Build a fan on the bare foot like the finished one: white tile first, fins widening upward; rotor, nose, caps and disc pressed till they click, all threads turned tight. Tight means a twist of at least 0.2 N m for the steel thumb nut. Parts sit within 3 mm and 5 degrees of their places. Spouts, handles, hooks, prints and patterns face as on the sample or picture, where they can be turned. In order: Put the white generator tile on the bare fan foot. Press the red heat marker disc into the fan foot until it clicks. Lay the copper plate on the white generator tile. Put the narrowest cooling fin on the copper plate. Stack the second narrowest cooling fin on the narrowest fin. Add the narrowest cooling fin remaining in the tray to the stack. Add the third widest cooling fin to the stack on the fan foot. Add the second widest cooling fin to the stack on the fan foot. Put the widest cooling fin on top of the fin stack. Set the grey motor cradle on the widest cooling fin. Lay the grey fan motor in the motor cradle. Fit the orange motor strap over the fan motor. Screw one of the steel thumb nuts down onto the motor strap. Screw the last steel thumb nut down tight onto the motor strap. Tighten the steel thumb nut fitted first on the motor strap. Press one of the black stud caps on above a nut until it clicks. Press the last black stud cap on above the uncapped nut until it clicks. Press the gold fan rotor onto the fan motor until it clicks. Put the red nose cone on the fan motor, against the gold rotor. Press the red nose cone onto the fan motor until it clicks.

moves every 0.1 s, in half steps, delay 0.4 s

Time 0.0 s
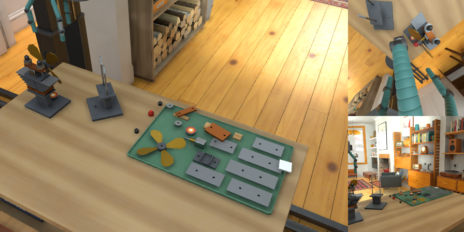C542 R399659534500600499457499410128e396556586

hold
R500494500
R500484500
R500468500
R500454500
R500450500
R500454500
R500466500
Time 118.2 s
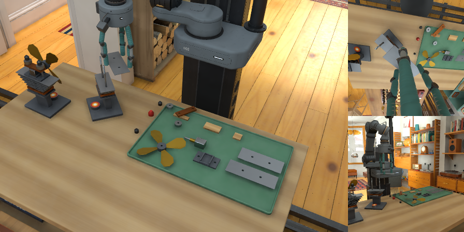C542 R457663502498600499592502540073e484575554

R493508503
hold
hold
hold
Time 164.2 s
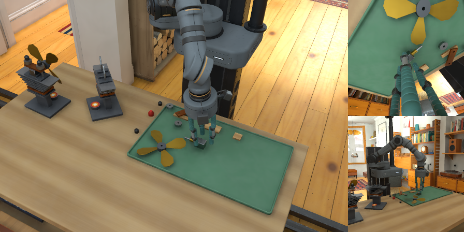C542 R530712460513599507411509545042e510604500

R500510500
R500508500
R500504500
hold
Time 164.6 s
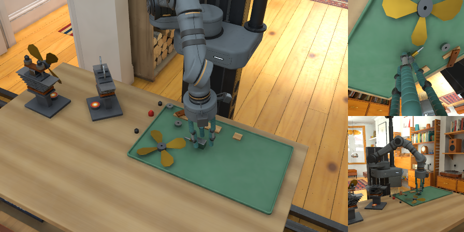C542 R530714460513599507411508545042e510605500

hold
R500500502500500500483
hold
hold
hold
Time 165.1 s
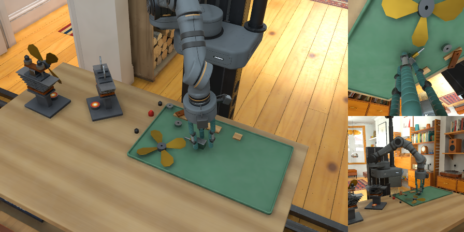C542 R530716460513599507411509545042e510606499

hold
hold
hold
hold
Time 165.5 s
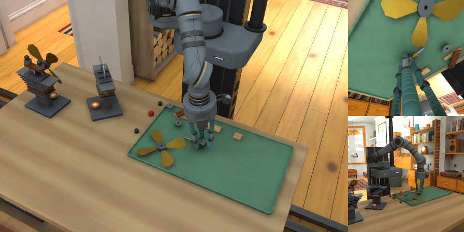C542 R530716460513599507411509545033e510606499

hold
hold
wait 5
R500502500500500500504
hold
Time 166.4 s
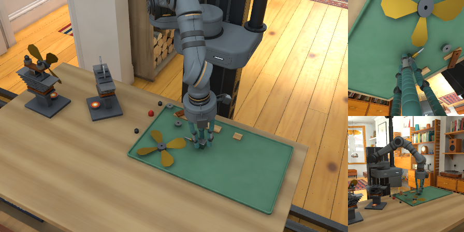C542 R530716460513599507411508545032e510606499

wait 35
R500486500
R498466502
R485436508500496500500
R467416519500490502500
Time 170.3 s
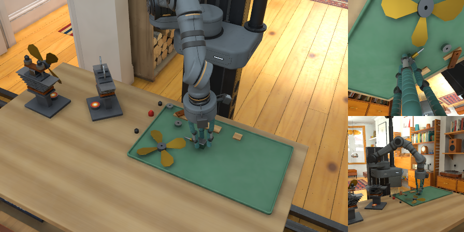C542 R530716460513599507411508545031e510606499

R442410534498484502500
R420414544496480501500
R407420550498476502500
R402424556497472504500
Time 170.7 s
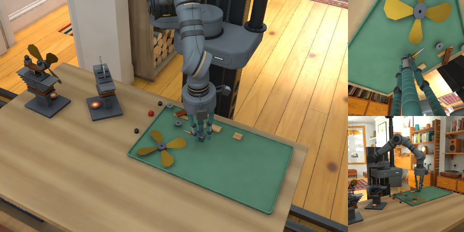C542 R528706461513599507410509543031e509601502

R402432556497468504500
R400436557497468504500e462468573
R396438559497468506500e468474576
R393442560495466505500e471478572
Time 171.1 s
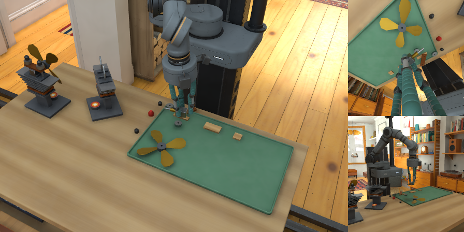C542 R511687471511599505404509527031e500587517

R391446560497466504500
R391452560497468504500
R390456560497470506500
R389460562497472506500
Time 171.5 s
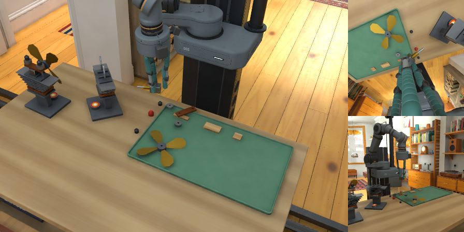C542 R489673484506600503400506503031e491579535

R393470560499476506500
R403484554499480504500
R421502542499486504500
R440516531499492504500
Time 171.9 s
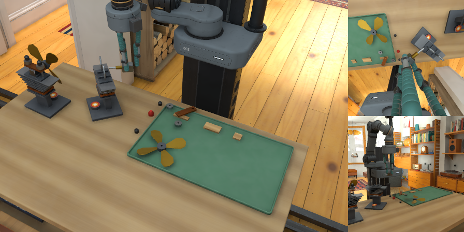C542 R465662498503600501402503479031e486575549

R467520519502494502500
R489520508
R498512502500500502500
hold
